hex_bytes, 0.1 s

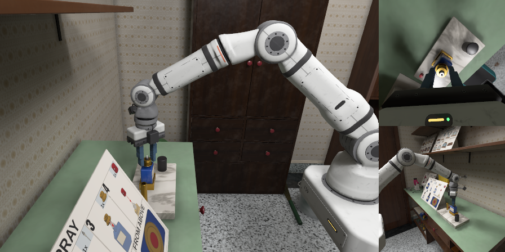R -120 445 715, 0 100 0, 73 0 68, 35. Camera 573, 2 41 91, 100 -4 0

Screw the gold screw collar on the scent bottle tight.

8017FF7F88017FD6A7ADD
